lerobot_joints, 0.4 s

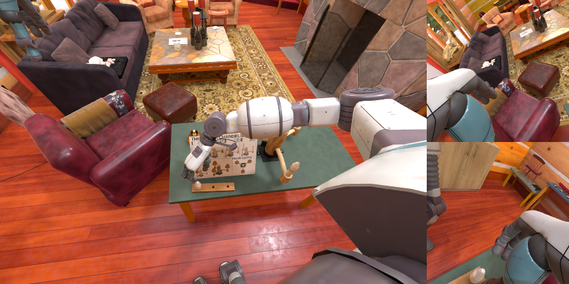R joints 67 53 -85 112 -88 51 123, 460 -110 825, 0 0 -100, -25 97 0, 43, tips 21 26 153, 33 89 154, 9 90 155. L joints 83 34 -36 111 50 -113 46, 688 167 1334, 0 0 -100, -100 0 0, 119, tips 22 14 152, 30 -130 154, 6 -130 154. Torso joints 542. Base. Camera 129 -30 1512, 54 -25 -81, -42 -91 0
{"right_j1.pos": 66.7, "right_j2.pos": 53.5, "right_j3.pos": -85.4, "right_j4.pos": 112.4, "right_j5.pos": -88.4, "right_j6.pos": 51.5, "right_j7.pos": 122.6, "right_grip.pos": 36, "right_thumb_x.pos": 21.5, "right_thumb_y.pos": 26.4, "right_thumb_z.pos": 153.1, "right_index_x.pos": 33.4, "right_index_y.pos": 89.3, "right_index_z.pos": 154.4, "right_middle_x.pos": 9.0, "right_middle_y.pos": 89.5, "right_middle_z.pos": 154.5, "left_j1.pos": 83.2, "left_j2.pos": 34.5, "left_j3.pos": -36.2, "left_j4.pos": 110.8, "left_j5.pos": 50.3, "left_j6.pos": -113.4, "left_j7.pos": 45.7, "left_grip.pos": 100, "left_thumb_x.pos": 21.5, "left_thumb_y.pos": 13.6, "left_thumb_z.pos": 151.9, "left_index_x.pos": 29.9, "left_index_y.pos": -129.6, "left_index_z.pos": 153.6, "left_middle_x.pos": 5.8, "left_middle_y.pos": -130.1, "left_middle_z.pos": 154.5, "t1.pos": 542.4, "forward.pos": 0.0, "left.pos": 0.0, "turn_left.pos": 0.0}

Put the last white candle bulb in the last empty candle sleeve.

{"right_j1.pos": 62.6, "right_j2.pos": 50.5, "right_j3.pos": -86.7, "right_j4.pos": 107.7, "right_j5.pos": -90.1, "right_j6.pos": 48.1, "right_j7.pos": 118.8, "right_grip.pos": 36, "right_thumb_x.pos": 21.9, "right_thumb_y.pos": 26.9, "right_thumb_z.pos": 153.1, "right_index_x.pos": 33.3, "right_index_y.pos": 89.2, "right_index_z.pos": 154.4, "right_middle_x.pos": 9.0, "right_middle_y.pos": 89.3, "right_middle_z.pos": 154.3, "left_j1.pos": 83.2, "left_j2.pos": 34.5, "left_j3.pos": -36.2, "left_j4.pos": 110.8, "left_j5.pos": 50.3, "left_j6.pos": -113.4, "left_j7.pos": 45.7, "left_grip.pos": 100, "left_thumb_x.pos": 21.5, "left_thumb_y.pos": 13.6, "left_thumb_z.pos": 151.9, "left_index_x.pos": 29.9, "left_index_y.pos": -129.6, "left_index_z.pos": 153.6, "left_middle_x.pos": 5.8, "left_middle_y.pos": -130.1, "left_middle_z.pos": 154.5, "t1.pos": 542.8, "forward.pos": -0.2, "left.pos": -0.1, "turn_left.pos": 0.0}
